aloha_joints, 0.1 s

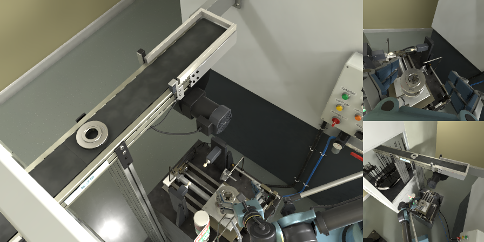R joints -97 0 111 -58 87 -92, 405 546 1021, 83 15 -54, 18 -98 0, 120. Camera -54 682 2218, 55 3 -84, -8 -99 -8
[-1.696, -0.001, 1.939, -1.016, 1.523, -1.604, 1.00]

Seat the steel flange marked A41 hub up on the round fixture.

[-1.693, -0.091, 1.801, -0.872, 1.497, -1.633, 1.00]
